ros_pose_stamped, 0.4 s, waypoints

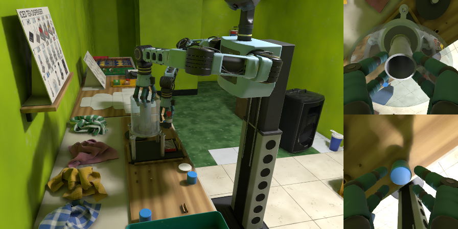R 344 -280 851, 0 0 -100, -65 -76 0, 41, tips 18 -28 131, 19 29 131, -19 29 131, -19 -29 131. L 500 -14 1063, 0 0 -100, -65 -76 0, 37, tips 19 26 130, 19 -27 131, -19 -26 131, -19 26 131. Base. Camera 640 1082 1484, -21 -89 -40, -97 23 2
right_pose: {position: {x: 0.3440, y: -0.2799, z: 0.8511}, orientation: {x: -0.939, y: 0.345, z: 0.000, w: 0.000}}
right_gripper: {position: 0.0413}
right_thumb: {thumb_x: 0.0181, thumb_y: -0.0285, thumb_z: 0.1314}
right_index: {index_x: 0.0186, index_y: 0.0291, index_z: 0.1314}
right_middle: {middle_x: -0.0186, middle_y: 0.0285, middle_z: 0.1312}
right_ring: {ring_x: -0.0186, ring_y: -0.0286, ring_z: 0.1311}
left_pose: {position: {x: 0.5005, y: -0.0142, z: 1.0635}, orientation: {x: -0.938, y: 0.347, z: 0.001, w: 0.000}}
left_gripper: {position: 0.0374}
left_thumb: {thumb_x: 0.0190, thumb_y: 0.0263, thumb_z: 0.1303}
left_index: {index_x: 0.0186, index_y: -0.0273, index_z: 0.1308}
left_middle: {middle_x: -0.0186, middle_y: -0.0264, middle_z: 0.1307}
left_ring: {ring_x: -0.0186, ring_y: 0.0264, ring_z: 0.1306}
base: {forward: 0.0000, left: 0.0000, turn_left: 0.000}

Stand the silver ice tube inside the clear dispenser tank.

right_pose: {position: {x: 0.3435, y: -0.2799, z: 0.8325}, orientation: {x: -0.938, y: 0.348, z: 0.000, w: 0.000}}
right_gripper: {position: 0.0225}
right_thumb: {thumb_x: 0.0181, thumb_y: -0.0175, thumb_z: 0.1314}
right_index: {index_x: 0.0186, index_y: 0.0181, index_z: 0.1314}
right_middle: {middle_x: -0.0186, middle_y: 0.0180, middle_z: 0.1312}
right_ring: {ring_x: -0.0186, ring_y: -0.0186, ring_z: 0.1311}
left_pose: {position: {x: 0.5004, y: -0.0143, z: 1.0934}, orientation: {x: -0.937, y: 0.350, z: 0.003, w: 0.004}}
left_gripper: {position: 0.0442}
left_thumb: {thumb_x: 0.0190, thumb_y: 0.0301, thumb_z: 0.1303}
left_index: {index_x: 0.0186, index_y: -0.0308, index_z: 0.1308}
left_middle: {middle_x: -0.0186, middle_y: -0.0299, middle_z: 0.1306}
left_ring: {ring_x: -0.0186, ring_y: 0.0305, ring_z: 0.1306}
base: {forward: 0.0004, left: 0.0002, turn_left: 0.000}
